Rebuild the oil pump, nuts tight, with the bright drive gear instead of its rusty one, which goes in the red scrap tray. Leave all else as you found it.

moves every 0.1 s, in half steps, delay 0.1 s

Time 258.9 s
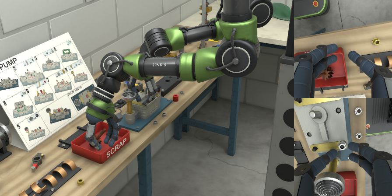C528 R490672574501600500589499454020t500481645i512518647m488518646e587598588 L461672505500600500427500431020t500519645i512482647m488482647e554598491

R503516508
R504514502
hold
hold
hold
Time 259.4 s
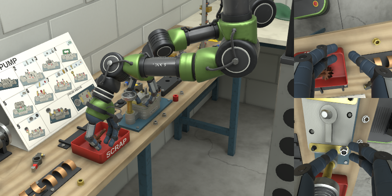C528 R490675575500600500594500466020t500481645i512518647m488518646e589598588 L461672505500600500427500431020t500519645i512482647m488482647e554598491

hold
Rt500505500i500495500m500496500
hold
Rt500505500i500494500m500496500
Rt500505500i500494500m500495500
Rt500505500i500494500
Rt500505500i500494500m500495500
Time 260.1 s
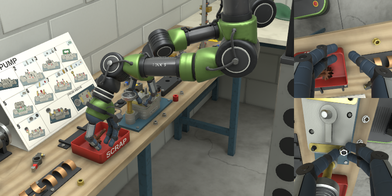C528 R490675575500600500594500466009t500487646i512511647m488513646e589598588 L461672505500600500427500431020t500519645i512482647m488482647e554598491

Rt500505500i500494500m500495500
Rt500506500m500495500
Rm500495500
Rt500502499i500498499m500499500
Rt500507497i500495498m500495498
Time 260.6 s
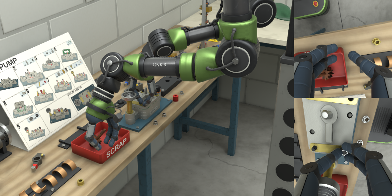C528 R490674576500600500594500466001t500490647i512506647m488510647e589598588 L461672505500600500427500431020t500519645i512482647m488482647e554598491

Rt500510496i500493497m500492497
Rt500511495i500492497m500492497
hold
Ri500495498m500491497
hold
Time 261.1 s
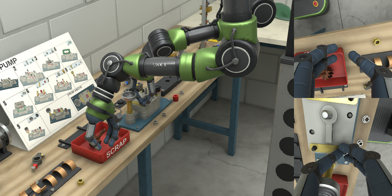C528 R490675575500600500594500466000t500492646i512501646m488509647e589598588 L461672505500600500427500431020t500519645i512482647m488482647e554598491

Ri500497498m500491496
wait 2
R504500498500520500500
R504500500500542500500
R504500500500560500500
R504500500500566500500
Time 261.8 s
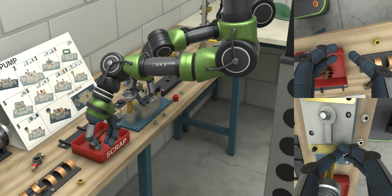C528 R490675576500600500590500456000t500492646i512501645m488509647e587598588 L461672505500600500427500431020t500519645i512482647m488482647e554598491

R504500500502552500500
hold
hold
hold
Ri500500501
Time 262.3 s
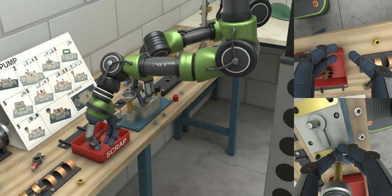C528 R490674576500600500575500434000t500491646i512499644m488510647e584598587 L461672505500600500427500431020t500519645i512482647m488482647e554598491

hold
Rt500508497m500492497
Rt500503499m500497499
Rt500499500i500501500m500501500
R506500499t500498500i500503500m500502500
Rt500497500i500505500m500504500
R504500498t500495499i500512501m500506499
Rt500492499i500517502m500508499
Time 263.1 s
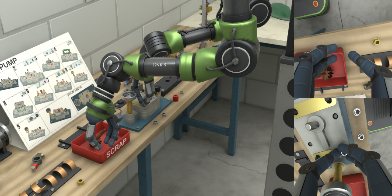C528 R491674576500600500575500433003t500487646i512501644m488513648e584598587 L461672505500600500427500431020t500519645i512482647m488482647e554598491

Ri500516502m500506499
Rt500495500m500503500
Ri500506501m500501500
hold
hold
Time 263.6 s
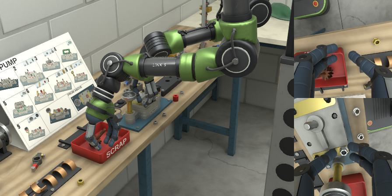C528 R490675575500600500575500433022t500480646i512518646m488519647e584598587 L461672505500600500427500431020t500519645i512482647m488482647e554598491

R502496500
R500486496500508502500
R499478492500518502500
R498478486500530500500
R494484481500540500500
R494492479500548500500
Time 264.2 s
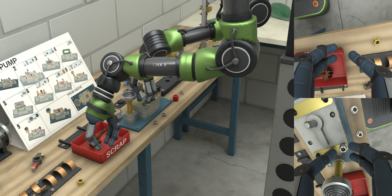C528 R490672574500600500568500426022t500480646i512518646m488519647e582597586 L461672505500600500427500431020t500519645i512482647m488482647e554598491

R494496477500552500500
R494500477500548500500
R494504481500542500500
R498512486500528500500
R501514494500516500500
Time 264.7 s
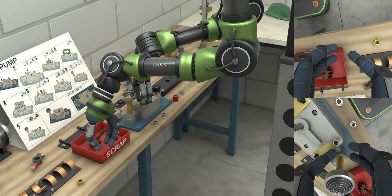C528 R488672570500600500542500409022t500480646i512518646m488519647e575595582 L461672505500600500427500431020t500519645i512482647m488482647e554598491

R509514509
R516506520
R530502523
R543500515
R548502501
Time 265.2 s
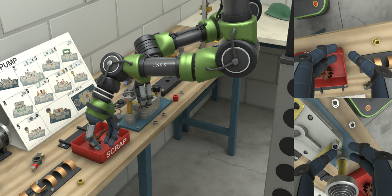C528 R490674571500600500538500407022t500479646i512518646m488519647e575596583 L461672505500600500427500431020t500519645i512482647m488482647e554598491

R550504487t500502500
R533504477
R509504471t500505499
R483500476t500504499
R463498486t500501500
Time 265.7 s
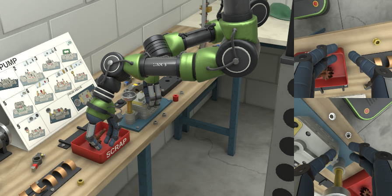C528 R496674569500600500538500407022t500480645i512518646m488519647e580597583 L462672505500600500427500431020t500519645i512482647m488482647e554598491

R456498499
R455498509t500496501
R468500513
Rt500493502
hold
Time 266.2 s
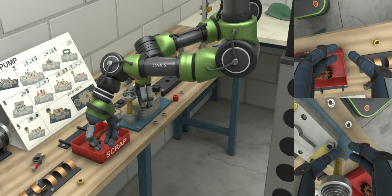C528 R489674569500600500538500407021t500481645i512518646m488519647e573595582 L461672505500600500427500431020t500519645i512482647m488482647e554598491

Rt500499500
hold
Rt500501500
hold
R501500508
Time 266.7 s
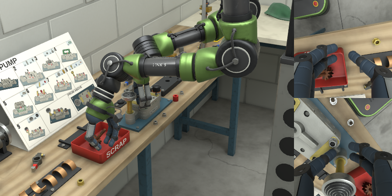C528 R488674569500600500538500407022t500480646i512518646m488519647e573595582 L461672505500600500427500431020t500519645i512482647m488482647e554598491

R504502519
R509502525
R515502526
R521502514
R522502502
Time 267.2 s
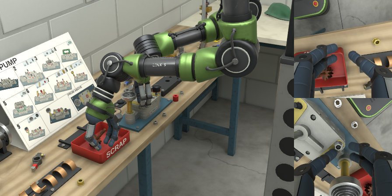C528 R490674573500600500538500407022t500480646i512518646m488519647e575596583 L461672505500600500427500431020t500519645i512482647m488482647e554598491

R521500492
R519500488t500501499
R519500490
R517500494
R516500498t500504499
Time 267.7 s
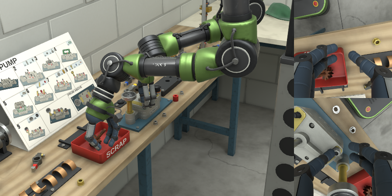C528 R492675572500600500538500407026t500476646i512518646m488519647e578596583 L461672505500600500427500431020t500519645i512482647m488482647e554598491

R516500500
Rt500506499
hold
R498498498t500501500
hold
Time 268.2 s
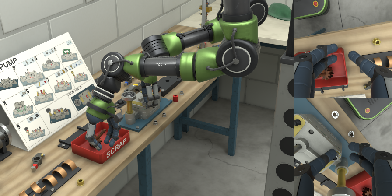C528 R495675572500600500538500407023t500479646i512518646m488519647e580597584 L462672505500600500427500431020t500519645i512482647m488482647e554598491

hold
hold
hold
R497498506
R499498512
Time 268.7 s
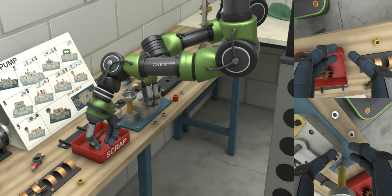C528 R495675572500600500537500407023t500479646i512518646m488519647e580597584 L461672505500600500427500431020t500519645i512482647m488482647e554598491

R500494516
R500490516
R497482508
R490478497
R478480481
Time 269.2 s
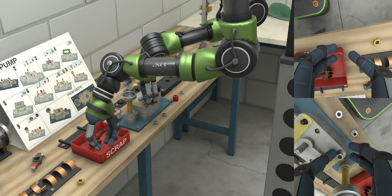C528 R494673574500600500538500407022t500480646i512518646m488519647e580597585 L461672505500600500427500431020t500519645i512482647m488482647e554598491

R467488470
R467500468
R475508475
R488514485
R497514494
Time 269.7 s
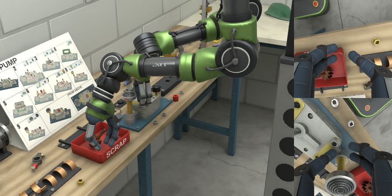C528 R488672570500600500538500407022t500480646i512518646m488519647e574595582 L461672505500600500427500431020t500519645i512482647m488482647e554598491

R502510498
hold
hold
hold
R502488504500486500500t500501500m500499500
R503480508500468500500t500504499i500498500m500497499
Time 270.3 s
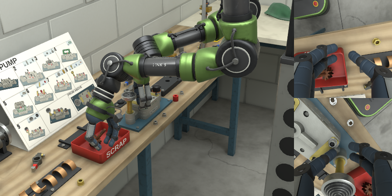C528 R488674569500600500538500407022t500480646i512518646m488519647e573595582 L461672505500600500427500431020t500519645i512482647m488482647e554598491

R506482515500442500500t500501500i500501500m500499500
R510490519500422500500i500500501
R514498524500408500500
R512500523500402502500
R510504523500408502500i500499500
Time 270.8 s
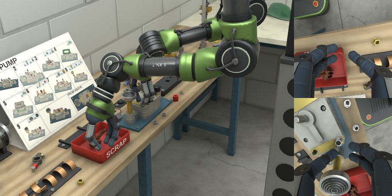C528 R489672572501600500573499432020t500481645i512519647m488518647e584598586 L461672505500600500427500431020t500519645i512482647m488482647e554598491

R508508519500420502500
R506514515500446502500
R503516508500470502500
R504514504
hold
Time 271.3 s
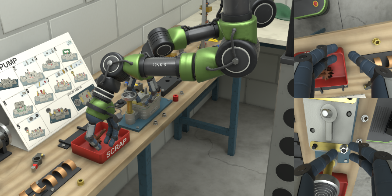C528 R490674575500600500595500468020t500481646i512518647m488518647e589598588 L461672505500600500427500431020t500519645i512482647m488482647e554598491

hold
hold
Rt500509500i500492500m500492500
Rt500511500i500490499m500490500
Rt500511499i500489498m500490499
Rm500493498
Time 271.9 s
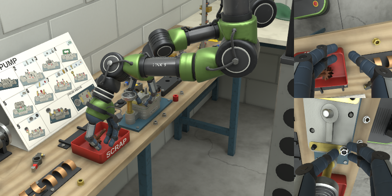C528 R490675575500600500595500469010t500486646i512513647m488513647e589598589 L461672505500600500427500431020t500519645i512482647m488482647e554598491

Ri500496499m500496499
Rt500503499
Rt500504499m500497500
Rt500506498m500496499
Rt500507498i500499500m500495498
